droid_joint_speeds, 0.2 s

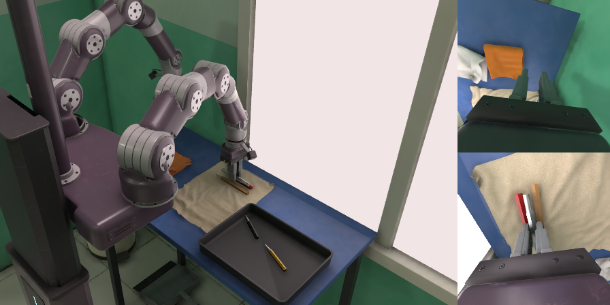R joints -18 65 22 61 -1 32 -72, 516 -44 37, 0 -1 -100, -100 0 0, 14. L joints 7 42 18 86 0 28 -96, 515 245 162, 8 1 -100, 100 1 8, 25. Torso joints 808. Base. Camera -444 -913 1041, 60 56 -58, 69 -72 1

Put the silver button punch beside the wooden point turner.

[-0.01, 0.12, -0.02, -0.10, 0.00, -0.01, 0.01, 0.92, 0.00, 0.00, 0.00, 0.00, 0.00, 0.00, 0.00, 0.73, 0.000, 0.000, 0.000, 0.00]
